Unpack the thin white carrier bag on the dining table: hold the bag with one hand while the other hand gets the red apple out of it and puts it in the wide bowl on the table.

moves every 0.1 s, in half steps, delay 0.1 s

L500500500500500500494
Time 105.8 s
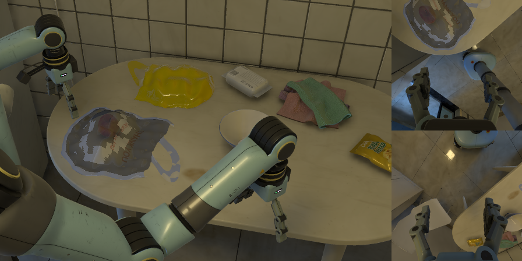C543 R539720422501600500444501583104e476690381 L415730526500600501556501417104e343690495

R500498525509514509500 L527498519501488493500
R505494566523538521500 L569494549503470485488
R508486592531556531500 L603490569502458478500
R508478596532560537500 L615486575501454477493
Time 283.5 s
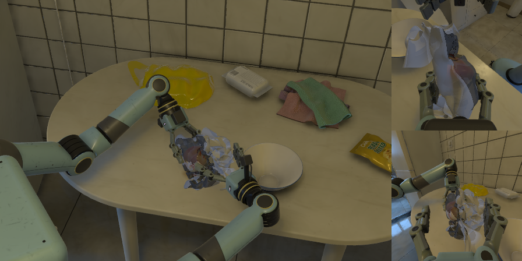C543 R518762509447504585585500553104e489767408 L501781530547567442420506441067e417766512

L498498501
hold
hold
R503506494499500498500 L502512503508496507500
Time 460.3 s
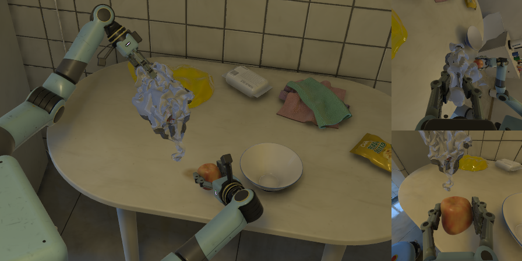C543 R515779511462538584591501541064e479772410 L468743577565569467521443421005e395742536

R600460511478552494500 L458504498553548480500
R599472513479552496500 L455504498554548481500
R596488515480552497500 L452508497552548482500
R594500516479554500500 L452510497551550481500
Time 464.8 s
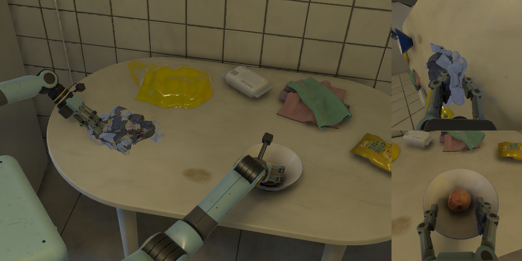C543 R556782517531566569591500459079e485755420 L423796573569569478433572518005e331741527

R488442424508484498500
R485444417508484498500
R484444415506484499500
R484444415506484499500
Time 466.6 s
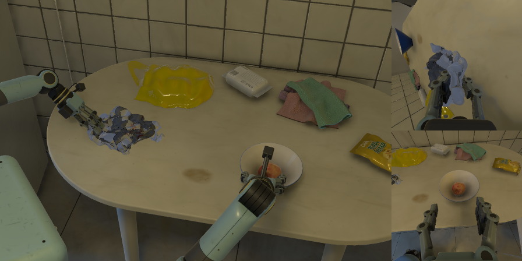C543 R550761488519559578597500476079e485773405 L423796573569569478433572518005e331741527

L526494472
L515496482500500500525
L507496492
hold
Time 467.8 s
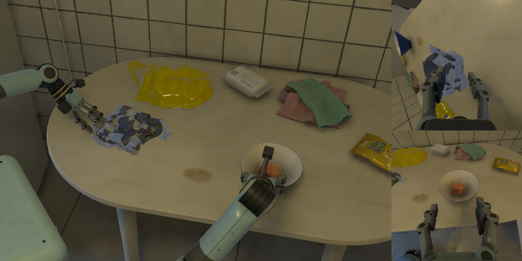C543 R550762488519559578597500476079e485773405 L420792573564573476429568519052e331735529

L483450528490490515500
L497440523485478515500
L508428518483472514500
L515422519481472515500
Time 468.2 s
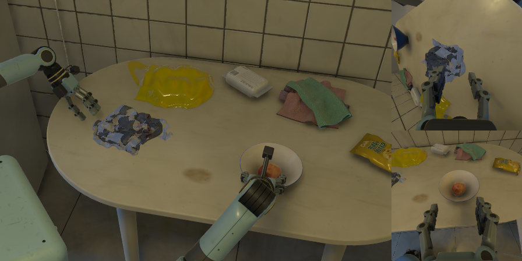C543 R550762488520559578597500476079e485773405 L416782579558578475422562510052e333733531

L518420520481472515500
L519426517481472515500
L514450508489482509500
hold
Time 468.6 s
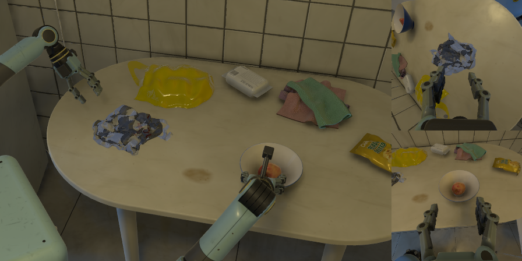C543 R550762488520559578597500476079e485773405 L419766583554580476416553486052e342738534

L502498499
L500500500500500500500
hold
hold
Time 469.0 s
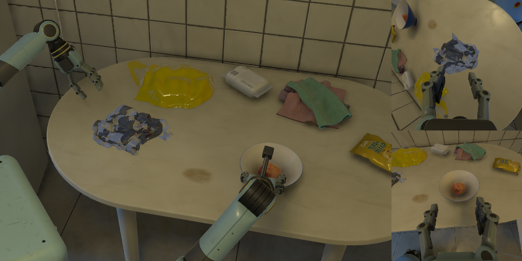C543 R550762488519559578597500476079e485773405 L420764583554581476416551483052e344739534

R496492463500498500500 L520500507486470508503
R491486427502494499500 L542500513474442515506
R491484406503492501500 L554500515469426518500
R491486406503492501500 L554498515470424519504
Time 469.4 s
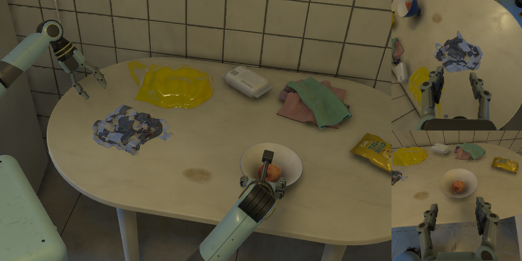C543 R549760481519558579597500477079e486775400 L423764585554581479419544462058e348742535

R488484408503492501500 L551500517470424519500
R487484407503492501500 L551500517470426519504
R488484406503490501500 L553500516470424519500
R490486412 L552500515470424519503
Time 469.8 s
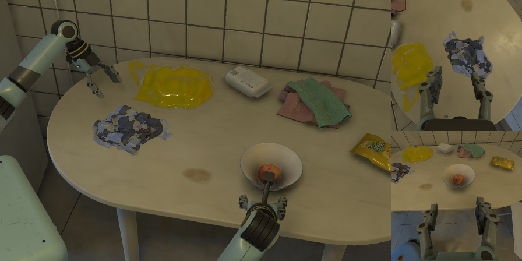C543 R547757462515557581598500482079e491781384 L434764588551585489447521418066e361748536

R494490444500494500500 L552502515470424519500
R494496478 L549506514469424518504
L549512514474422515500
L548516512480422513503
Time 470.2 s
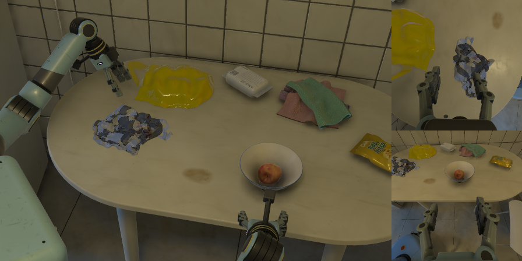C543 R545755450512556582599499486079e496781370 L444765591544590495497496400072e379750536

L547516510485420511500
L546520509490418510504
L545524507491418509500
L545526507491418509503
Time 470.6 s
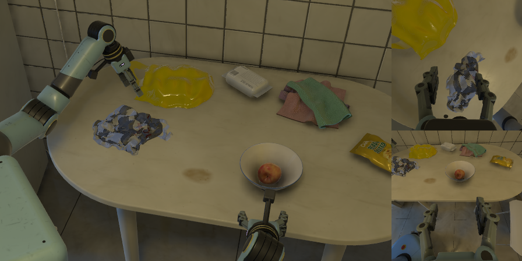C543 R545755450512556582599500486079e496781370 L454768594536593506552486416079e391752533

L544528505491418509500
L541532504491418509503
L534538504493426508500
L527550503495438507500
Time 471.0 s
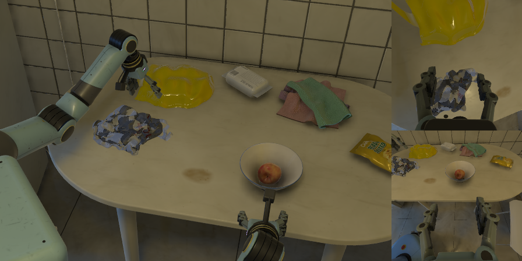C543 R545755451512556582599500486079e496781370 L463774595523596517591486460085e405753528

L519566501497464504500
L512576500
L498578497500498500500
L489570492
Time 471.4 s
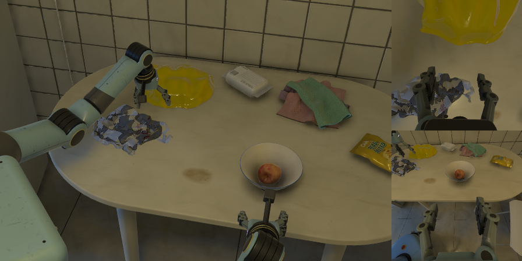C543 R545755451512556582599500486079e496781370 L468787596514597519599488488085e411753525

L479552487
L469534481
L461518476
L458506473
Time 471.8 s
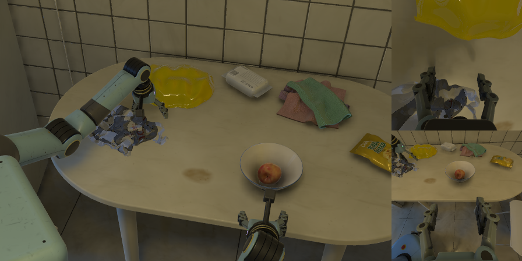C543 R545755451512556582599500486079e496781370 L464798593514597519599488489085e406761523

L462498473
L472492479
L507478496
L539458513
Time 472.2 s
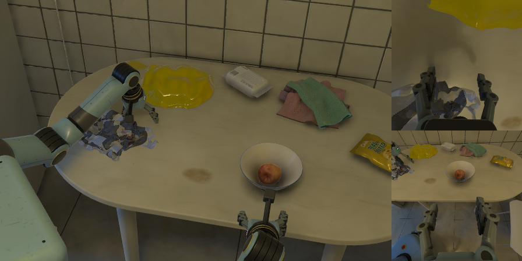C543 R545755451512556582599500486079e496781370 L457799588514597520599488488085e396768521

L558438509
L553432496
L532450491
hold
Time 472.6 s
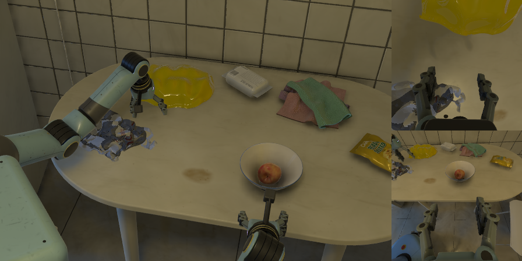C543 R545755451512556582599500486079e496781370 L466788589514597519599488488085e407760523

hold
hold
hold
hold
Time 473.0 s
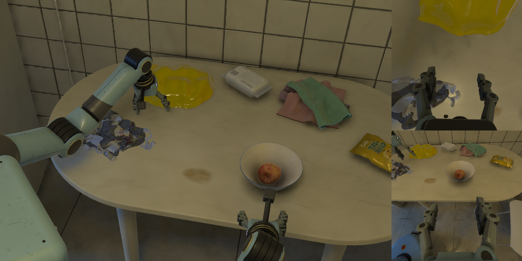C543 R545755451512556582599500486079e496781370 L467786589514597519599488489085e409759523

L503494498
L520466487
L542436472502500499497
L558426456501500497500
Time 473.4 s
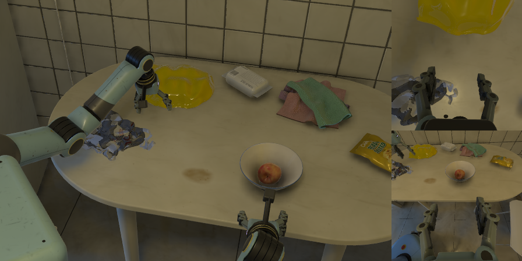C543 R545755451512556582599500486079e496781370 L470782587515597519599487488085e410758522

L564438446502502495491
L570456436503502489500
L574470427506504485490
L579482417505504481500
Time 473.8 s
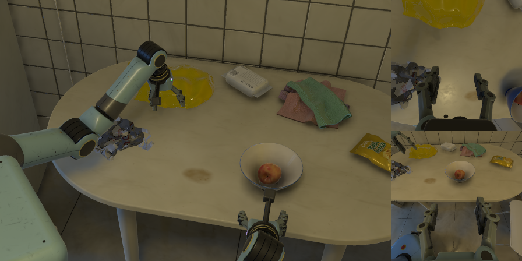C543 R545755451512556582599500486079e496781370 L483770575520596521598482487072e420755518

L582488413507504480490
L582492413507504480500
L579498412505504481493
L576504414498500480500
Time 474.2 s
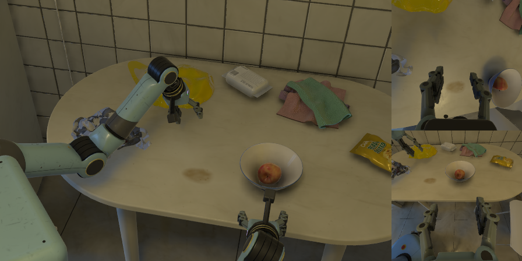C543 R545755451512556582599500486079e496781370 L500768558533591525594470483056e428762506

L574510415490494478500
L572514416483488478500
L569520415477486476497
L566524417477484476500
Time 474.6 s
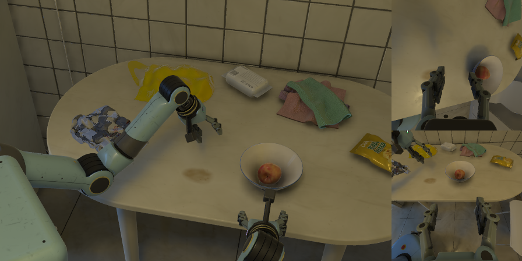C543 R545755451512556582599500486079e496781370 L516770540545587521589456491052e434766493

L565526420477484476500
L567528419477486476500
L561526425478486478500
L539516451485490485500
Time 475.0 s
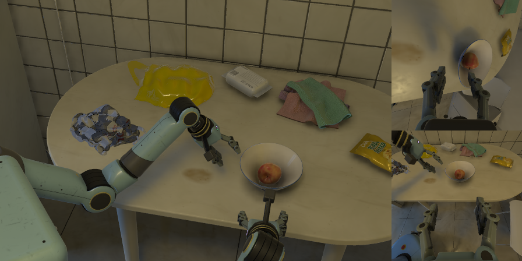C543 R545755450512556582599500486079e496781370 L529776524557581513581442509050e437769482

L514506481493496492497
L499500498
hold
hold
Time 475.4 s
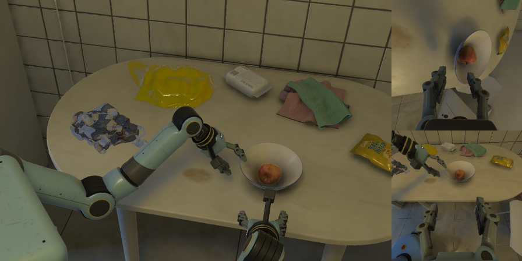C543 R545755451512556582599500486079e496781370 L533778519561579511577438514047e437770477

hold
hold
hold
hold
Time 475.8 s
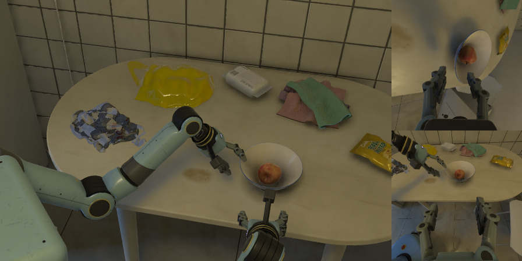C543 R545755451512556582599500486079e496781370 L533778519561579511577438514047e437771477

hold
hold
hold
L513518502500500500496
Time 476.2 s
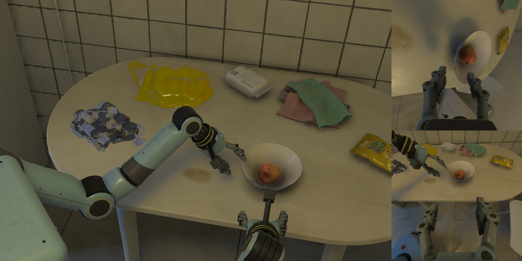C543 R545755451512556582599500486079e496781370 L533778520561579511577438514047e437771477

L526536506500500500492
L532546507
L532542507500500500493
L526540506
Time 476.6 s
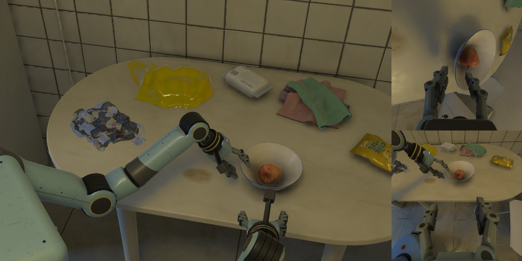C543 R545755451512556582599500486079e496781370 L538785521561579511578439514037e438769478

L524532505
L513518502
hold
hold
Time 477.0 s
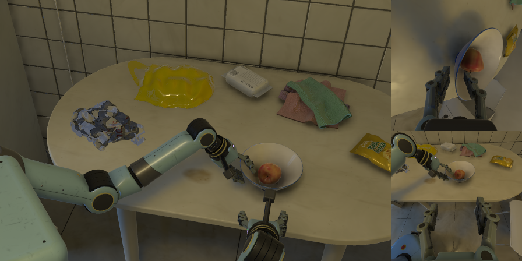C543 R545755451512556582599500486079e496781370 L542790522561579511578439514033e439767480

L498500501500500500489
hold
hold
hold
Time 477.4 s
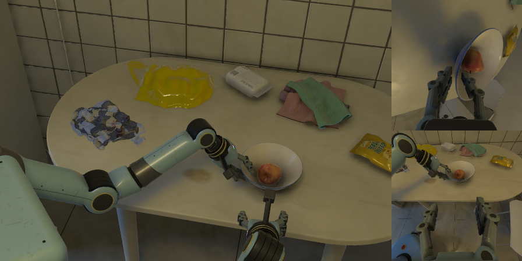C543 R545755451512556582599500486079e496781370 L542790522561579511578439514022e439767480

L500498500502500499489
hold
hold
hold
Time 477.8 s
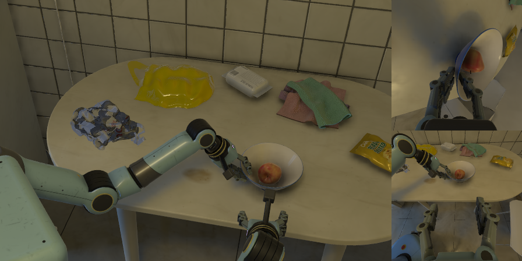C543 R545755451512556582599500486079e496781370 L542790522561579511577438514011e439767479

L499498498500500500489
hold
hold
hold
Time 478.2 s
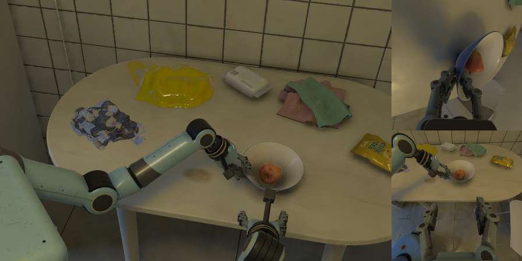C543 R545755450512556582599500486079e496781370 L542790522561578511577438514005e439767479

hold
hold
L495498512
L490494526
L481494545
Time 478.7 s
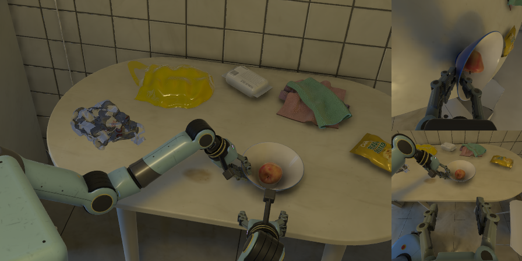C543 R545755450512556582599500486079e496781370 L542790522562578511577437514005e439768480

L475496558
L475496569
L473498575
L471498576
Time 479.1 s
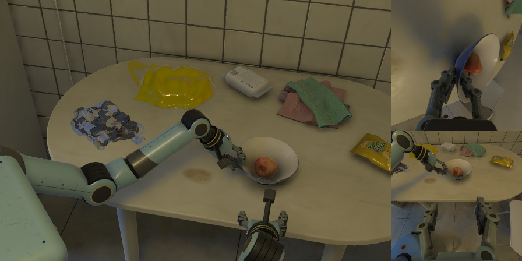C543 R545755450512556582599500486079e496781370 L538789533562578510577438513004e437766487

L471498576501498502500
L471498576
L472498573
L473500570
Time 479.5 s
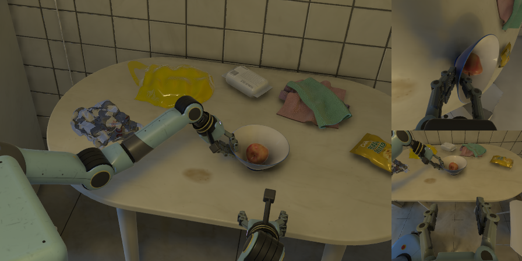C543 R545755451512556582599500486079e496781370 L533789548562578509577438513004e433763498

L474500565
L479502553
L485506538
L491506521
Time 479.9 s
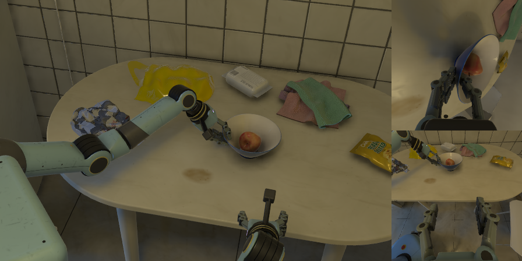C543 R545755451512556582599500486079e496781370 L528790560562578509577437513004e431758506

L495504507
hold
hold
L498502501500498504511
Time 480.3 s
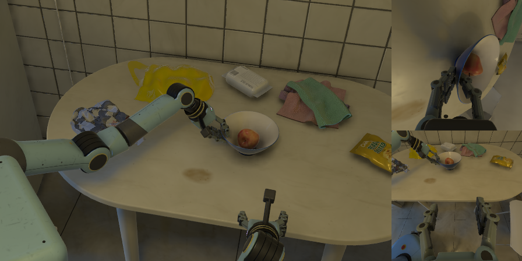C543 R545755450512556582599500486079e496781370 L527790563562578510576437513005e430757507

hold
hold
hold
L499498498500500500516
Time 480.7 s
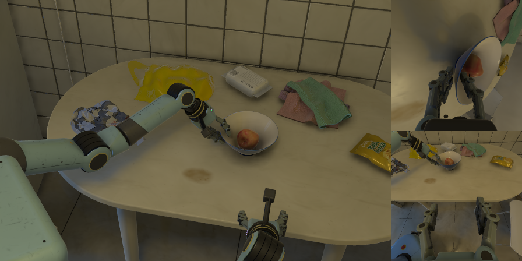C543 R545755451512556582599500486079e496781370 L527791563561579511577438513017e431757507

hold
hold
hold
L497496499500500500503
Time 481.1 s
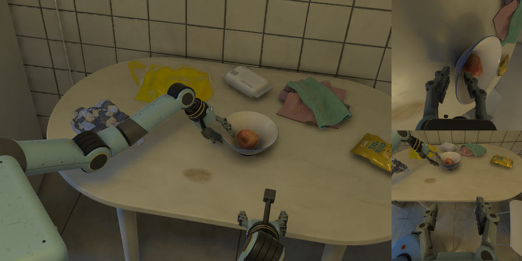C543 R545755450512556582599500486079e496781370 L527790563561579511577438513033e431757507

L486480496
L472462495
L459452496
L449448499501500502509
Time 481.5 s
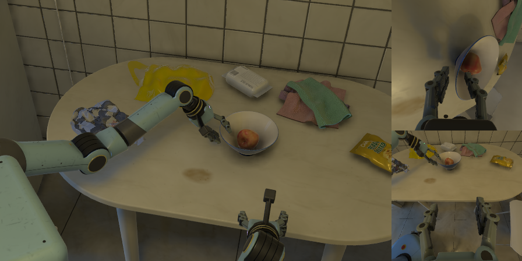C543 R545755451512556582599500486079e496781370 L524787562561579511577438513036e429759507

L437450506506508510500
L429454512512514518500
L450470509512512516500
hold
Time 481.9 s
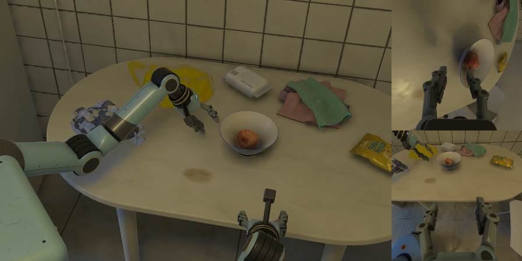C543 R545755451512556582599500486079e496781370 L512777563557582512581442507045e423763509

L499498498
hold
L492494502501502502510
L458480512509510511500
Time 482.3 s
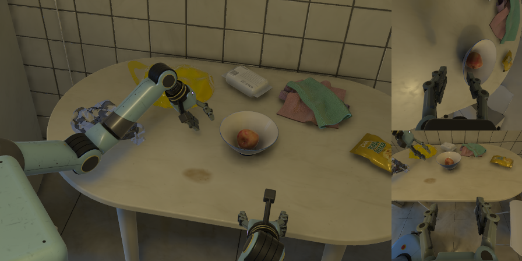C543 R545755450512556582599500486079e496781370 L510776564554583513584445504045e423762510

L420464522520518523519
L398458527524522530500
L394464527524522530512
L394474527517524527500
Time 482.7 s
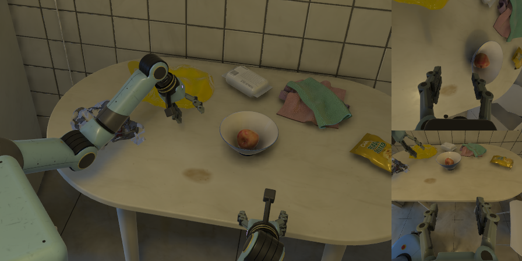C543 R545755451512556582599500486079e496781370 L496770567544588517590457489066e419762514

L393482526513524523508
L393490526507524517500
L392498524503526514508
L392506524500526512500
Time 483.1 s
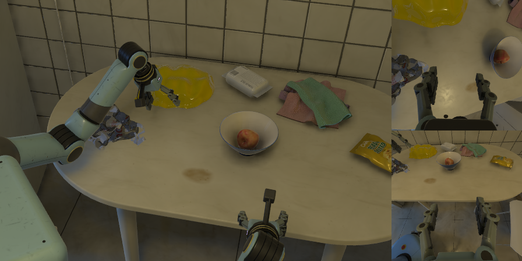C543 R545755450512556582599500486079e496781370 L475766572534592521592473471080e407763521

L390510525500526512508
L390510525500526512500
L389510523500526512508
L391510522499526510500
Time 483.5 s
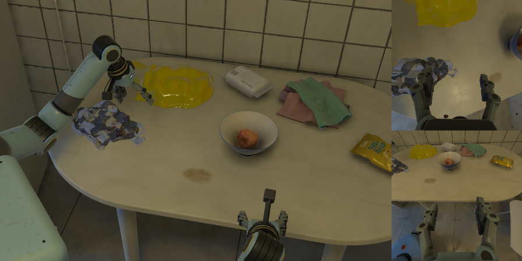C543 R545755451512556582599500486079e496781369 L453767577529594516587481454093e386762529

L397510521499524510500
L434506514499514507500
L473500506499506503500
hold
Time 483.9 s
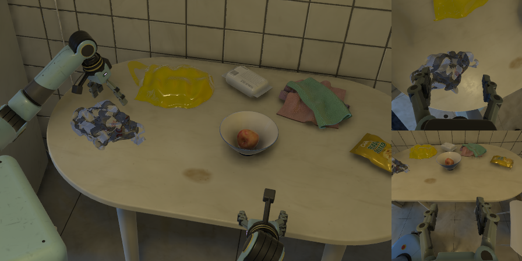C543 R545755451512556582599500486079e496781370 L434769581526596511579486441100e366756533

hold
L499500498
hold
L491502508504516500491
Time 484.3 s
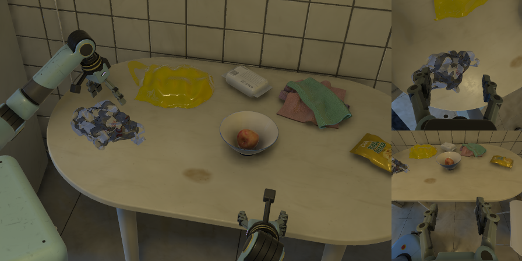C543 R545755451512556582599500486079e496781370 L434769581525596511579486440100e365755533

L472504525511546499500
L458504535517568497483
L451504539519574496500
L453504538519576496488
